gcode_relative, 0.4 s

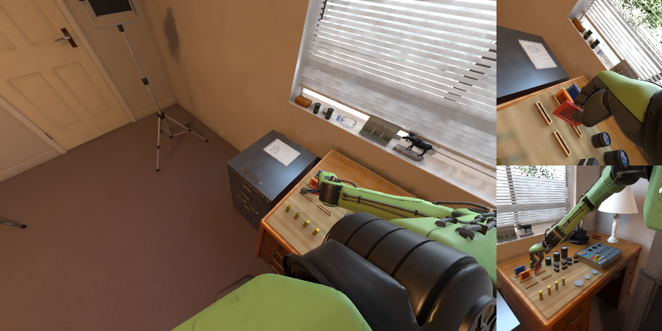R 312 -492 154, -1 -19 -98, 67 -73 13, 0, tips 15 39 124, 24 53 125, 6 54 125, -10 43 56. Base. Head -28 52. Camera 117 -36 812, 54 -29 -79, -47 -88 0

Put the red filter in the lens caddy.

M100 (base) 0.0 0.0 -1.7
